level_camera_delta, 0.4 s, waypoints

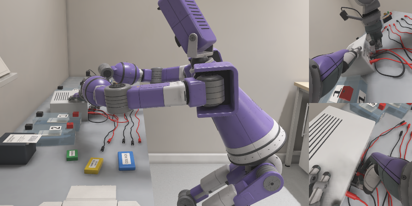R -309 489 1539, -19 82 -54, -20 50 84, 0, tips 17 36 106, 19 56 109, 7 45 63, -10 43 56. L -329 459 1422, -15 97 21, 52 26 -82, 30, tips 56 -104 75, 27 -143 97, 4 -154 101, -18 -145 97. Base. Camera 518, 1 27 96, 100 -4 0

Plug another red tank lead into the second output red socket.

R484501498t505523484i505477482m500499500r500500500 L503525495489500492485i500508508m501530523r501504505 B500500500
